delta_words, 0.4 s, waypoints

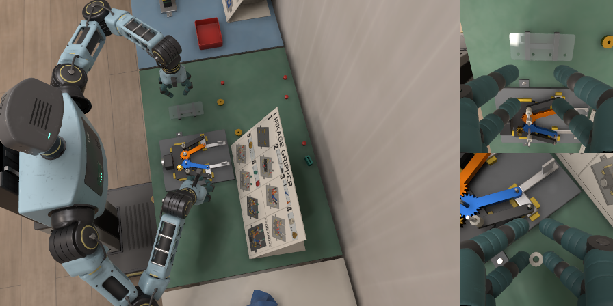R -113 1278 386, 25 82 51, 90 0 -44, 8, tips 19 -14 131, 19 10 130, -19 13 131, -19 -14 131. L -202 1189 710, 0 100 0, 98 0 18, 31, tips 19 23 132, 19 -24 131, -19 -24 131, -19 24 131. Base. Camera 1371, -1 93 37, 100 2 0

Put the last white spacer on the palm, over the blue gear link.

R left 57 down 7 away 107 tipaway 0 open 1t500501500i500500501m500499499r500503500 L away 1 tipaway 0 open 1t500500500i500500500m500500500r500500500 B500500500
